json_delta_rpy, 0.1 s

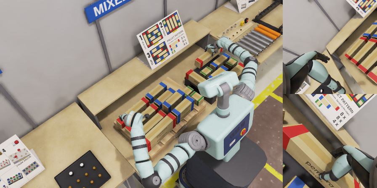R 581 -586 216, 0 0 -100, 100 -3 0, 51, tips 12 8 105, 17 72 106, 3 73 105. L 396 398 496, 0 0 -100, -100 0 0, 81, tips 13 10 103, 18 -89 104, 3 -90 105. Base. Camera -234 722 1674, 50 -35 -80, -67 -74 -9

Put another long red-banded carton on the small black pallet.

{"right": {"position": {"x": 0.5, "y": 0.6, "z": -16.2}, "grip": 0.46}}
